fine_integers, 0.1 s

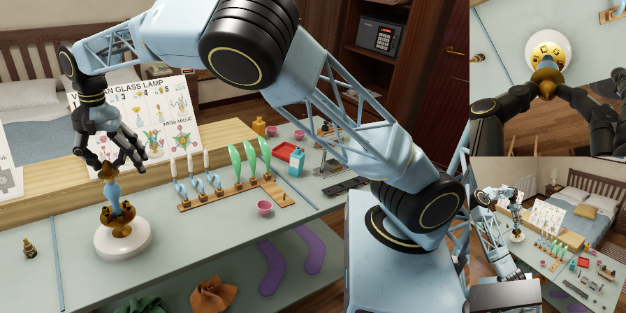R 813 11 1144, 1 0 -100, -92 -39 -1, 22, tips 0 -25 176, 30 95 176, 0 21 178, -30 94 177. Base. Camera 283 652 1651, 22 -81 -54, -96 -27 1
81255,1082,114402,-26113,17370,-160,2214,0,-2469,17593,3034,9528,17576,0,2074,17753,-3034,9410,17655,0,0,0

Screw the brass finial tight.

81173,1065,114393,-26036,17465,-149,739,0,-1220,17174,3034,9490,17593,0,429,17120,-3034,9400,17662,29,-1,0
